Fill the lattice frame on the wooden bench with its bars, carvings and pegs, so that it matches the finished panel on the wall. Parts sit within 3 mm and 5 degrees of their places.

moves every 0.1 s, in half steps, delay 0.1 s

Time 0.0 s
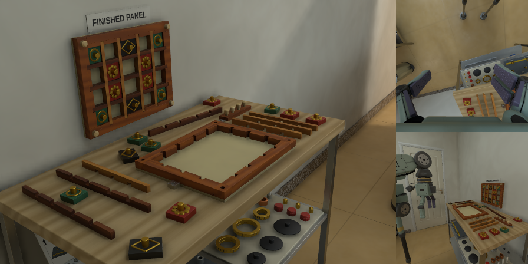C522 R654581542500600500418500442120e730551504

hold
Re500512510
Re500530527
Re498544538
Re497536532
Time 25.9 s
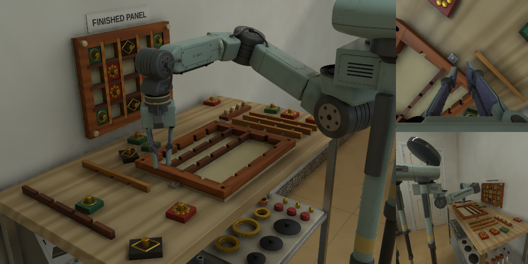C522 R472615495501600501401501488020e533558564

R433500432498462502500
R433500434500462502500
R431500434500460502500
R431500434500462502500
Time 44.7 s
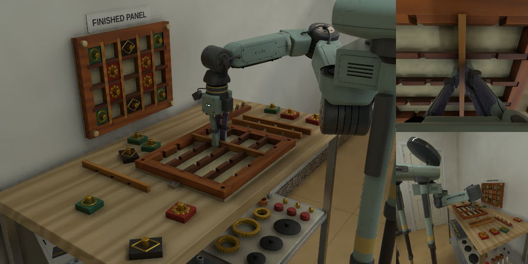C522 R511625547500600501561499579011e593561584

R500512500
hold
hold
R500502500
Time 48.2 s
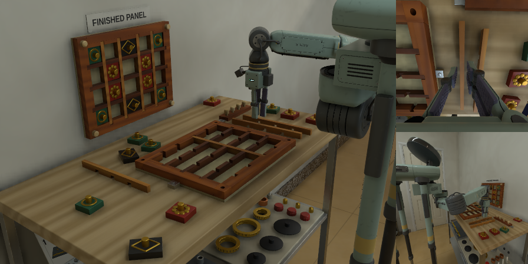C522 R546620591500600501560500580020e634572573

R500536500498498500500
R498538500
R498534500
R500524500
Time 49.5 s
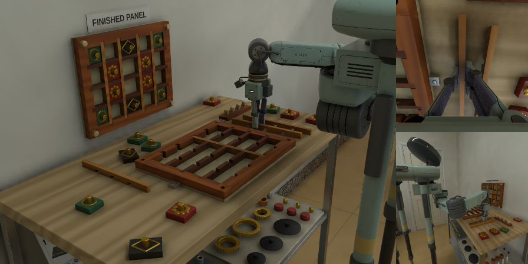C522 R546629591500600500559500581012e635576573

hold
hold
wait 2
R500488500
R498472498e500492500
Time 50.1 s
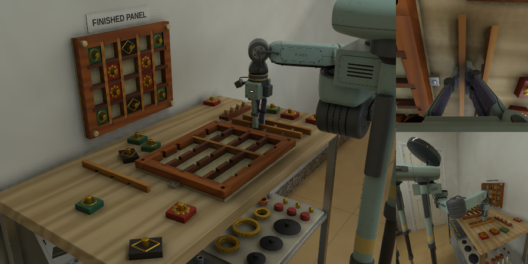C522 R546629591500600500559500581011e635576573

R497450495e494482501
R492440490
R479448475
R464466457
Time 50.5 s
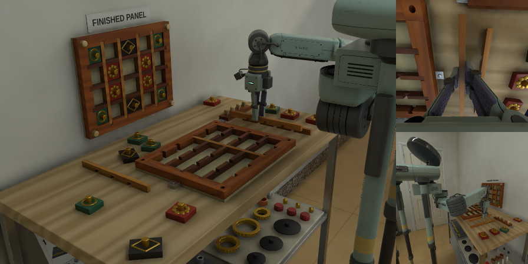C522 R546620590500600500559500581011e634573573

R448486437500502500500
R435496422
R429500415500502500500
R427502412
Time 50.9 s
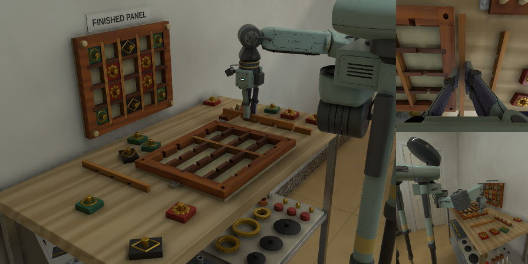C522 R536616578500600500560500580011e626567577

R439508425498502500500
R452514440
R469518463
R482520478
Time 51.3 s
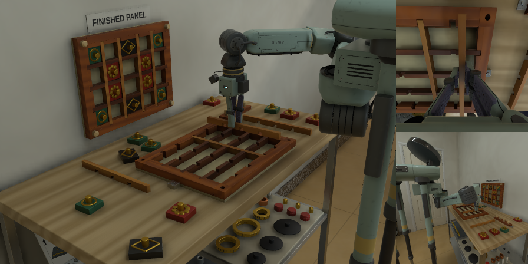C522 R523617563501600500561499579011e611563581

R493514492
hold
hold
hold
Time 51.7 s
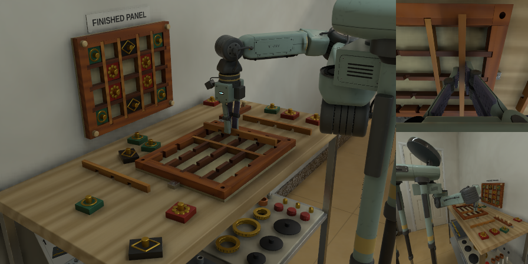C522 R521620560500600500561500579011e608563582

hold
R500502502
R500504502500502500500
R500504502
R500506502
R500510500
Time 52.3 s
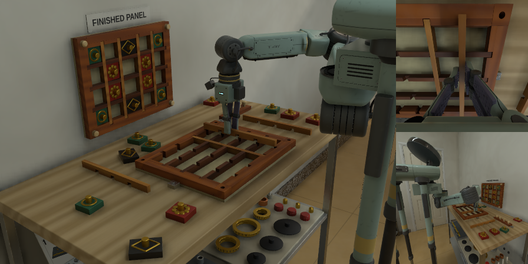C522 R521621560500600500562500579011e608564582

R500512500
R500512500
R500512500
R500512500
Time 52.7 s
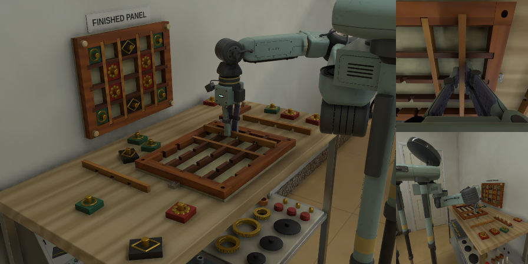C522 R521623560500600500561500579011e609565582

R500512500
R500512500
R500512500
R500514500
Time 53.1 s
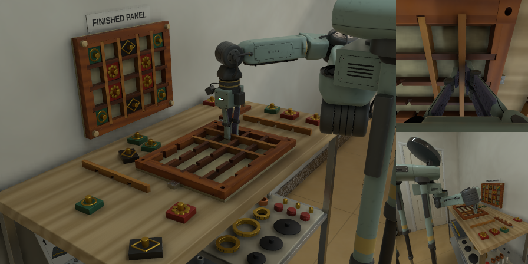C522 R521625560500600500562500579011e608565582

R500508500
R500502500
hold
hold
R500500500500500500510
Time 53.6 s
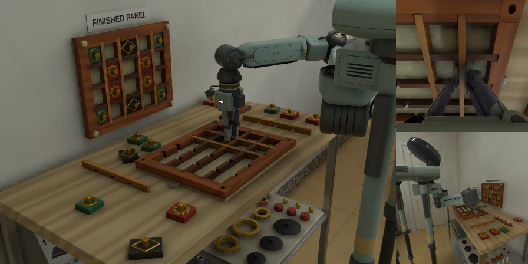C522 R521627560500600500562500579011e608566583

R500500500500500500509
hold
hold
hold
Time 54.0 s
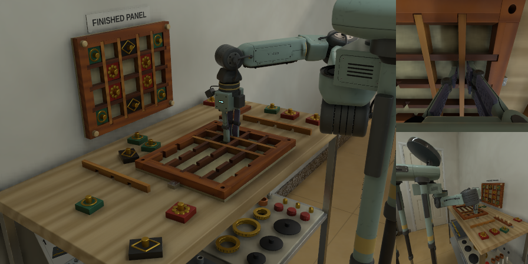C522 R521627560500600500562500579020e608566583

hold
R500488500
R500472502e500492498
R503452505e505486495
R512444511e510484492
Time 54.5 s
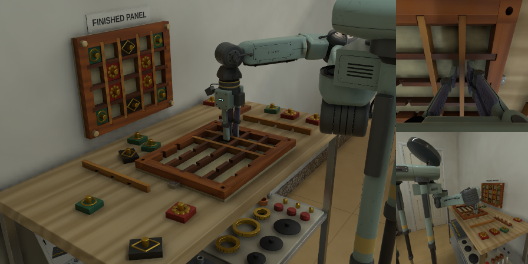C522 R521624560500600500562500579020e608565582

R525454528
R541472546
R560490564
R572498575
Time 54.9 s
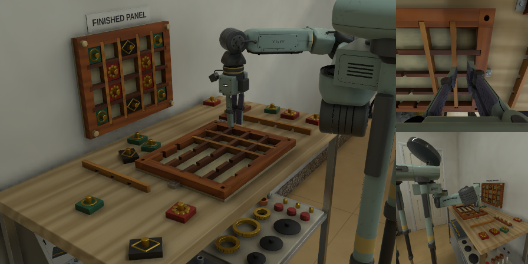C522 R525615565500600500562500579020e614564580

R577500580
R578500585
R578500585
R575502580e554502467
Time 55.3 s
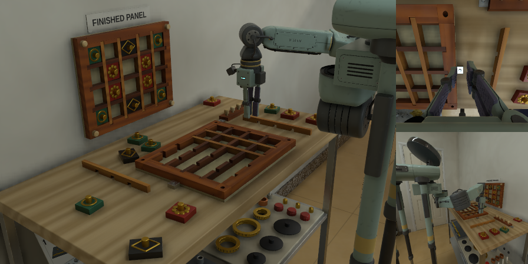C522 R541615582500600499562501579020e630568575

R567510570502500500500e547488465
R553518557e535492473
R533520536
R518520520
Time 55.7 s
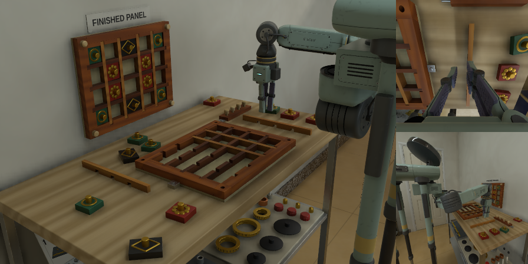C522 R554617596499600500562501579020e639568568

R507512508
hold
hold
hold
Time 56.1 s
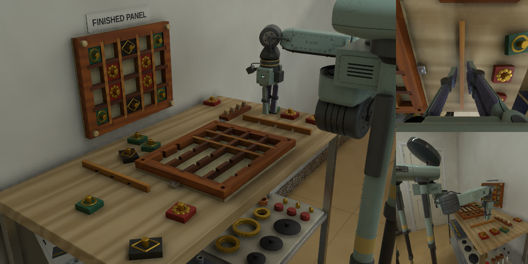C522 R557619599499600500562500579020e641570568

R498512500
R498524500500498498500
R500536498
R500540498
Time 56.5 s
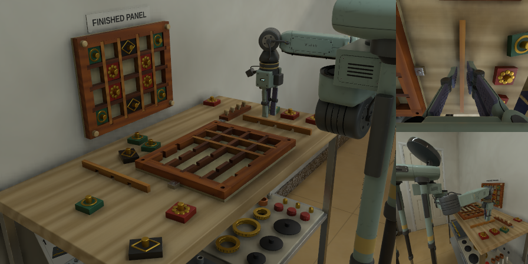C522 R556623599500600500561500579020e641570568

R500536500
R500524500
R500512500
hold
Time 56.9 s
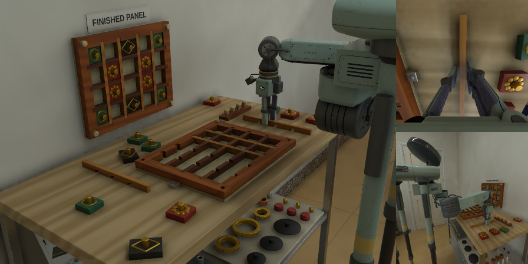C522 R556629599500600500561500579020e641574569

hold
R500500500500500500480
hold
hold
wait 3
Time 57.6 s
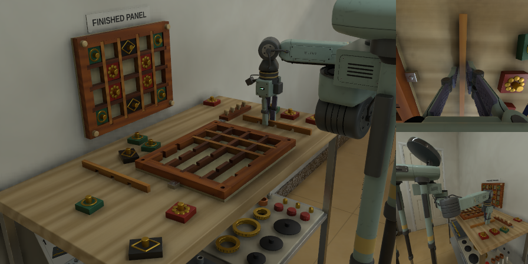C522 R556629599500600500561500579016e641574569

hold
hold
hold
hold
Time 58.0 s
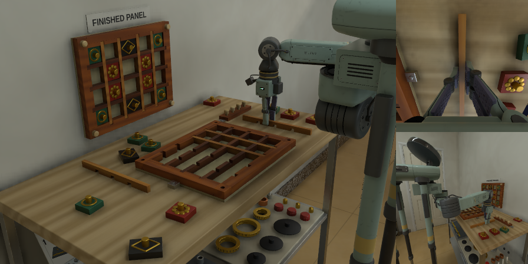C522 R556629599500600500561500579011e641574569

hold
hold
R500486500
R500470500
R497450497
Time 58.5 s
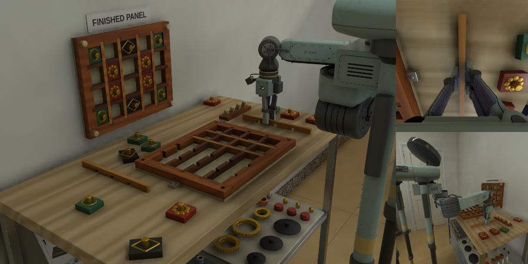C522 R556628599500600500561500579011e641574568

R492440490
R477450474
R463470455
R445488435
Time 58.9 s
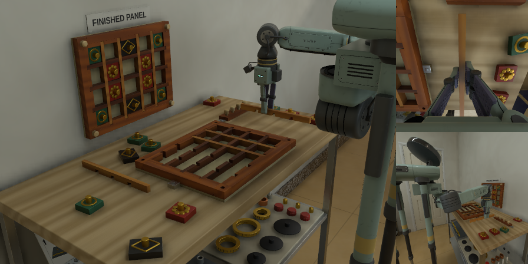C522 R553617595500600500561499579011e639568568

R431496421
R425500414
R425500414
R423500411
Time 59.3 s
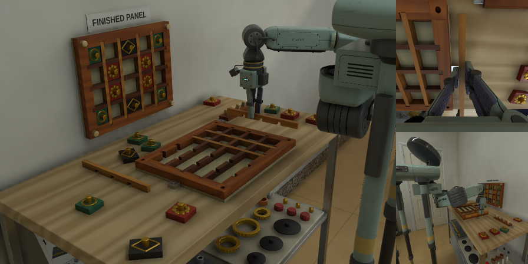C522 R539616579501600501561499579011e631563573

R423500413
R423500411
R423500411e409482525
R423500411e397504529
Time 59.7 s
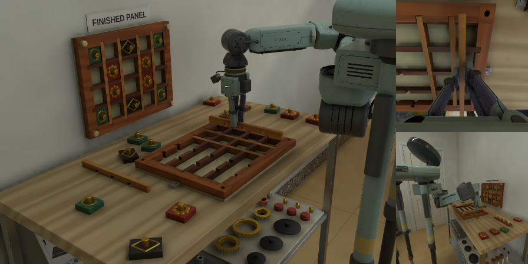C522 R524616561501600501561499579011e614557578

R423500411e390514527
R423500413e388506516
R426500416
R436508427e404498499
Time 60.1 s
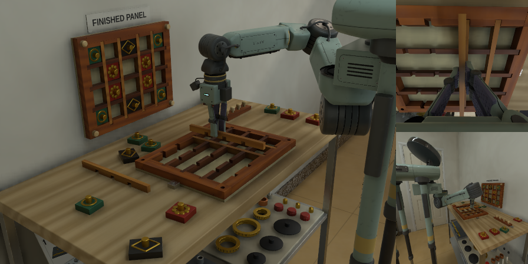C522 R508616543501600500561499579011e592558582

R450514440e417526504
R467520464e445536506
R482520480
R493512492
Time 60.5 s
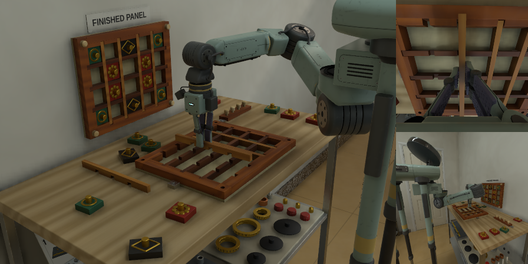C522 R499620532501600500561499579011e574560582

hold
R500500500
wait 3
R500502500500502500500
R500504500
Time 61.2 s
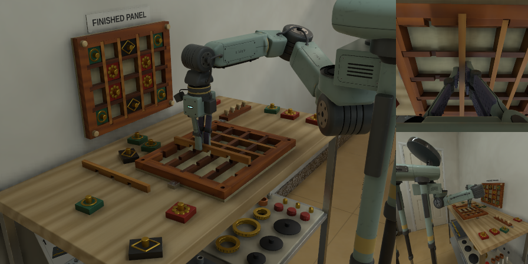C522 R498621531500600500561500579011e573561583

R500506500500502498500
R500506500
R500510500
R500512500
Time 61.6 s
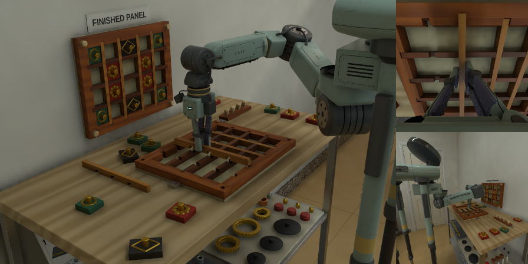C522 R498622531501600500562499579011e572561582

R500512500
R500512500
R500512500
R500512500
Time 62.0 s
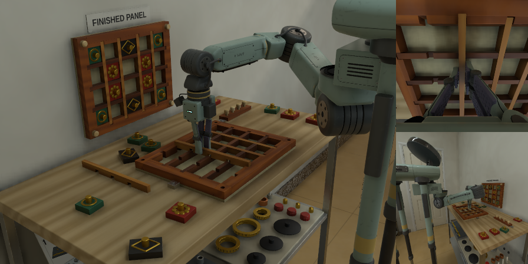C522 R499624531502600500561499579011e572562583

R500512500
R500512500
R500512500
hold
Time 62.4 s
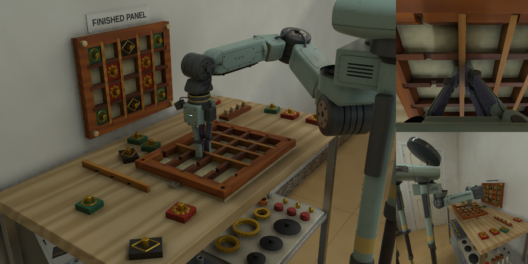C522 R499627531501600500562499579011e572564583

hold
hold
R500502500500500500510
R500502500500500500509
hold
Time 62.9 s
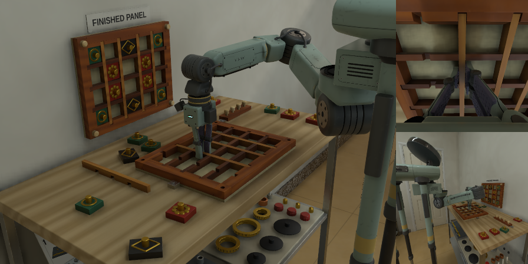C522 R499627531501600500562499579011e572564583

hold
hold
hold
R500488500
R498474500
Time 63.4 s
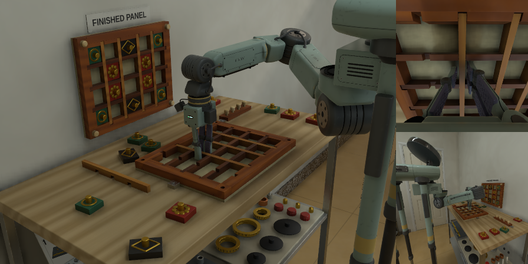C522 R499628531501600500562499579020e572564583

R496456499
R490446498
R473452492
R454468488
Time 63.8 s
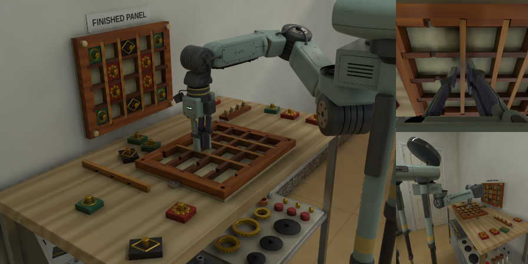C522 R498620531501600500562499579020e572560582

R429486480
R411496476
R400500472500500502500
R398500471
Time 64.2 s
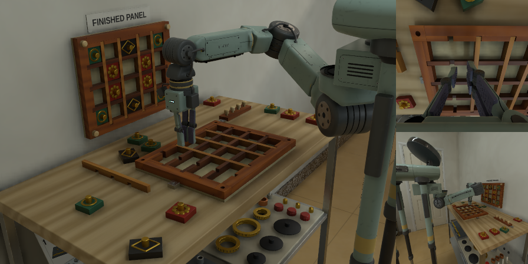C522 R484615527502600500562499579020e558558578

R398500471
R396500471
R396502471
R396502471
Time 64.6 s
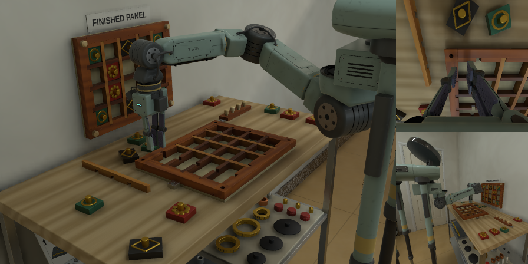C522 R463615521502600500562499579020e540559568

R398502471
R401502474499498504500
R417510478
R434520483
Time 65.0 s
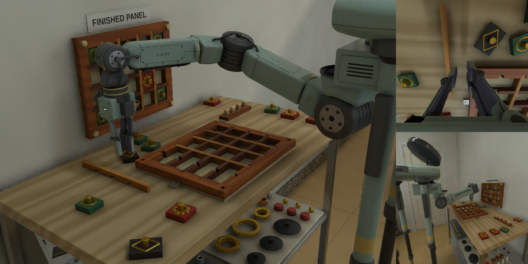C522 R443615515501600499561500579020e523561555

R459524491
R479520495
R492512498
R496504499
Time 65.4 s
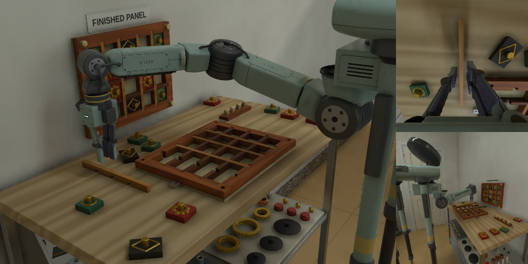C522 R433619513501600499561500579020e516565548

hold
hold
R502512500502500500500
R502524500
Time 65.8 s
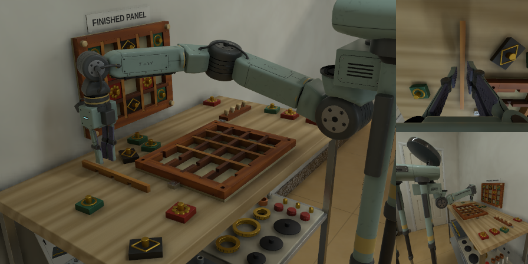C522 R433620513500600499561500579020e516565548

R500536502
R500540502500502502500
R500536500
R500524500
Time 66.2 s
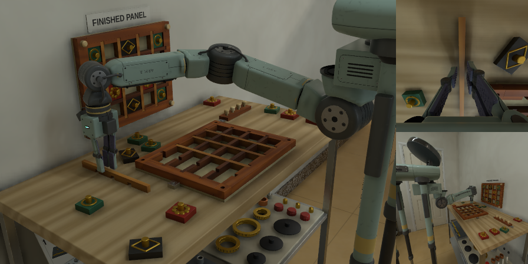C522 R433627513499600500562500579020e516568549

R500510500
hold
hold
R500500500500500500480
hold
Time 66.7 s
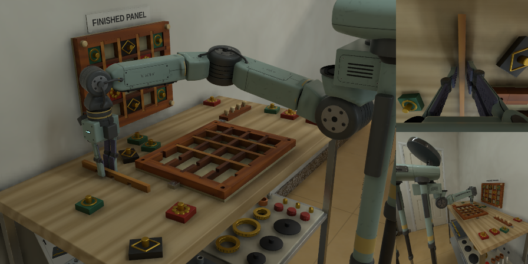C522 R433629513499600500562500579020e516569550

hold
hold
hold
hold
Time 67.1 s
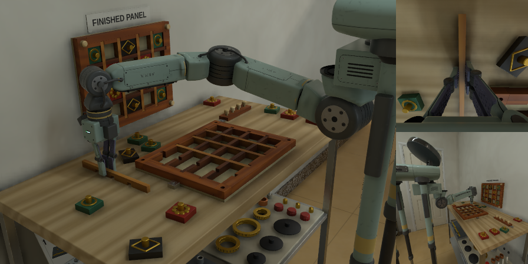C522 R433629513499600500562500579012e516569550

hold
hold
R500488500
R500474500
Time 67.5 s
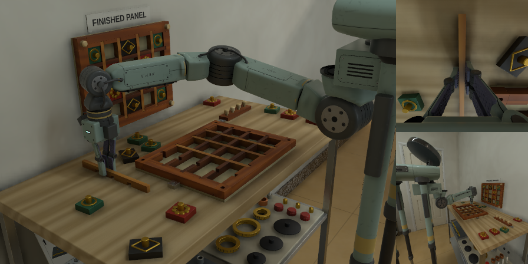C522 R433629513499600500562500579011e516569550

R502454500
R508442500
R526448502
R546464506
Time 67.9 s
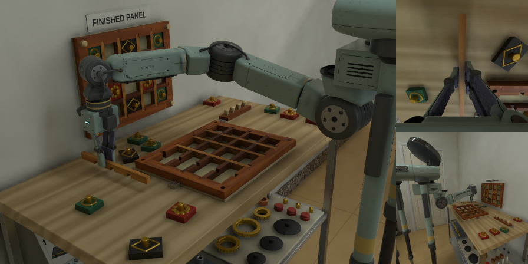C522 R433621513499600500562501579011e517565549

R568482509e545488549
R586494509
R599500507
R607500509
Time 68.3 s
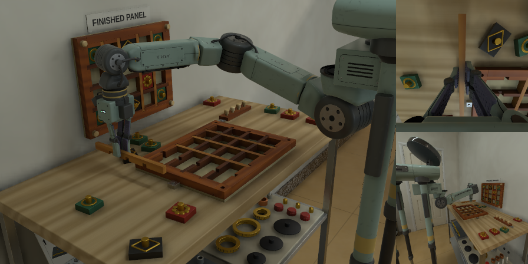C522 R446616514498600500562501579011e526562558

R606500511
R608502511
R608502510
R603502508
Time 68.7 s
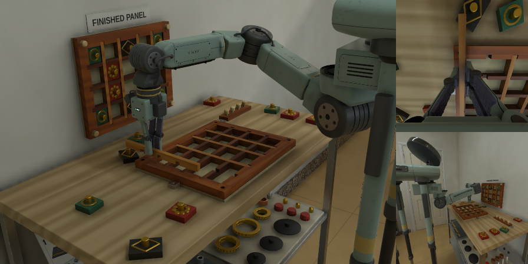C522 R468616516498600500562501579011e542559570

R587508507500500498500
R568516507
R542520503
R522518501
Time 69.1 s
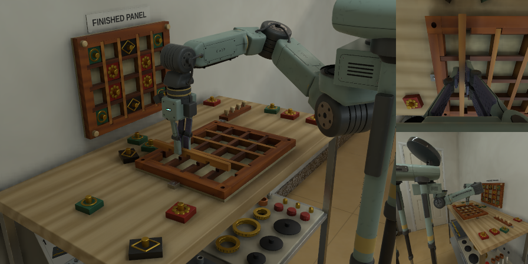C522 R486618518498600501562500579011e556557576

R508512500
hold
hold
hold
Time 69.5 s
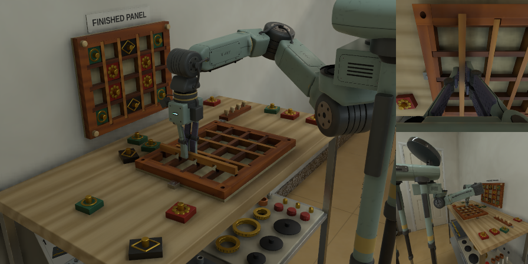C522 R489621518499600501562500579011e557558577

R500500500
R502502500
R502504500
hold
R500504500
R500508500
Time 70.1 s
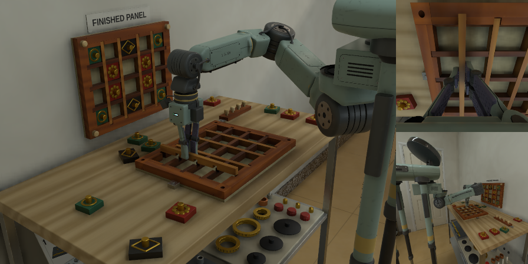C522 R489621518499600501562500579011e558559578

R500512500
R500512500
R500514500
R500514500
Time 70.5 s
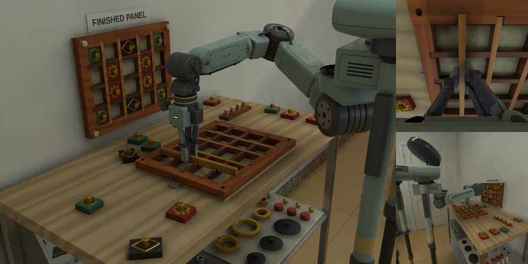C522 R489623518500600500562500579011e557559578

R500514500
R502514500
R502512500
R502512500
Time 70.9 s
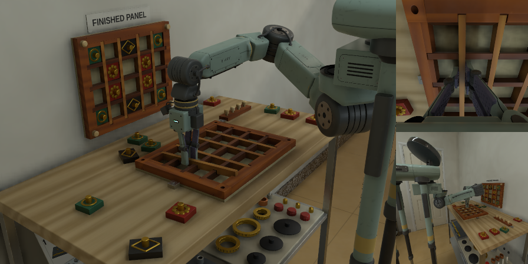C522 R489626518499600501561500579011e557560578

R500510500
hold
hold
hold
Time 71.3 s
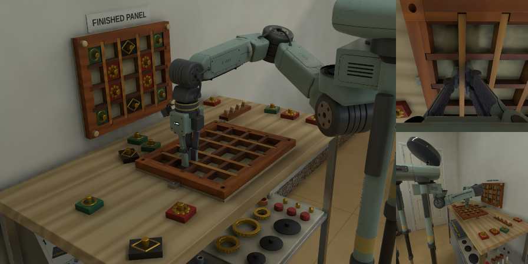C522 R489627518498600501561500579011e557561578

R500502500498500498510
R500502500498500498509
hold
hold
